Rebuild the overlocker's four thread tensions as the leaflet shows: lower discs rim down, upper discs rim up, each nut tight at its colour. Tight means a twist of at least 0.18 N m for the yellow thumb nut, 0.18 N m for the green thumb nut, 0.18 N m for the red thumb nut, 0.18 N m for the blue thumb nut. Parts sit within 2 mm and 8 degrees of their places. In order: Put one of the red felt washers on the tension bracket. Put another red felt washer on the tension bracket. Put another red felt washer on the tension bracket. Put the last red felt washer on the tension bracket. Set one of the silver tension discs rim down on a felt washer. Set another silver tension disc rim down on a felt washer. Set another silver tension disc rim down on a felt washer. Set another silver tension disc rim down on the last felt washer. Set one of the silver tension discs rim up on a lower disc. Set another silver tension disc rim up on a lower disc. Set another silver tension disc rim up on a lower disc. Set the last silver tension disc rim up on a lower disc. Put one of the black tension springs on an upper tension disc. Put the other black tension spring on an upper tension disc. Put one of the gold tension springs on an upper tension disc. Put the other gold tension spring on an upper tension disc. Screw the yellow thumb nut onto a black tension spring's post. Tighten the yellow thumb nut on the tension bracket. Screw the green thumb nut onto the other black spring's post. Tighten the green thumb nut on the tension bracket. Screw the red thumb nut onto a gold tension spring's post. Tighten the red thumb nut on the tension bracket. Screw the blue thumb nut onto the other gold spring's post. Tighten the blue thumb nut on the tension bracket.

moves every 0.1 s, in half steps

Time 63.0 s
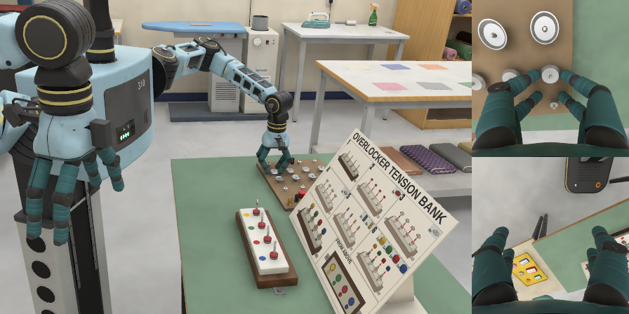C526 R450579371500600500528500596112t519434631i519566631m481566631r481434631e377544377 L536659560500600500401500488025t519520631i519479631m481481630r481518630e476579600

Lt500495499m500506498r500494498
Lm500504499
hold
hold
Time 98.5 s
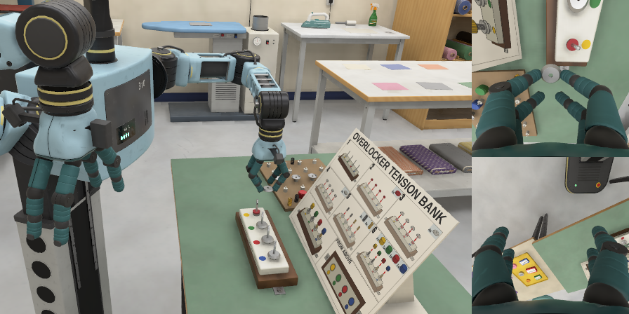C526 R450579371500600500528500596112t519434631i519566631m481566631r481434631e377544377 L524640497500600501402501481024t518521631i519480631m481484630r481515630e508582571

L456494444
L470500465
L483502484
hold
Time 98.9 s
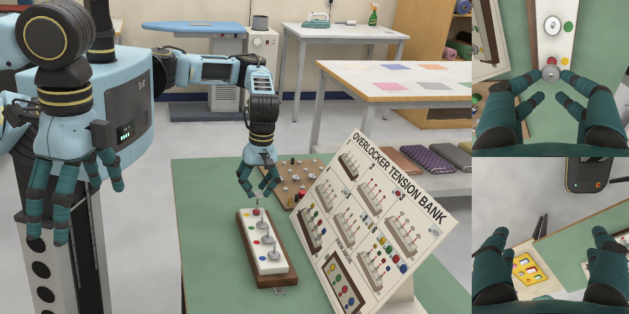C526 R450579371500600500528500596112t519434631i519566631m481566631r481434631e377544377 L518639489500600501402500481024t518521631i519480631m481484630r481515630e512582565

L496500500
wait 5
L499500503
hold
hold
L499506503
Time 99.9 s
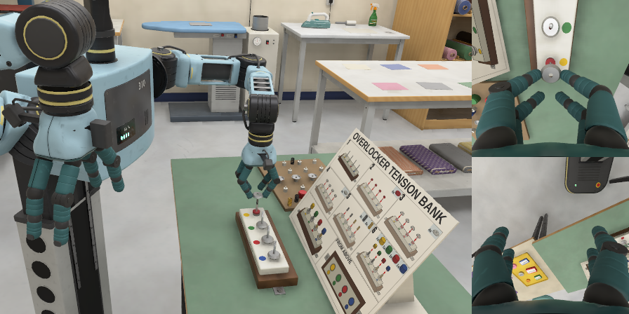C526 R450579371500600500528500596112t519434631i519566631m481566631r481434631e377544377 L518639489500600501402500481024t518521631i519480631m481484630r481515630e512582565

L500512504497502499500
L500518504
L499518503
L499516503500500500500
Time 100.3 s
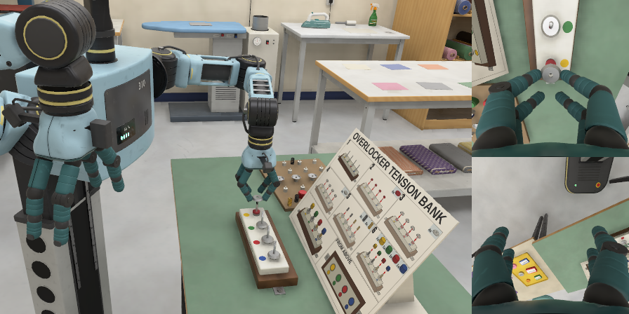C526 R450579371500600500528500596112t519434631i519566631m481566631r481434631e377544377 L518642489500600500402500482024t518521631i519480631m481484630r481515630e511583566

L499514503
L499514503
L498518501
L496522502
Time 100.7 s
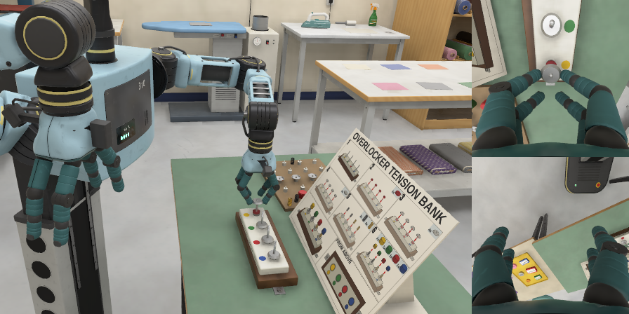C526 R450579371500600500528500596112t519434631i519566631m481566631r481434631e377544377 L518644489500600500402500482024t518521631i519480631m481484630r481515630e511584565

L496528502
L499528503
L499528503
L499524503t500498500
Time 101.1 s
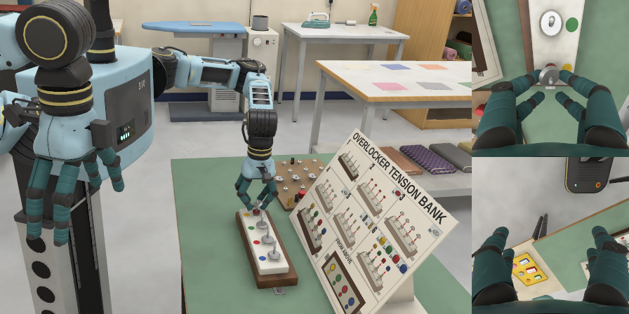C526 R450579371500600500528500596112t519434631i519566631m481566631r481434631e377544377 L518649489500600500402500482019t518519630i519484630m481484630r481515630e511586565

L498518501
Lt500501501i500498500m500498501r500502501
Lt500506501i500493501m500493501r500507501
L499502503t500508501i500489501m500491501r500510501
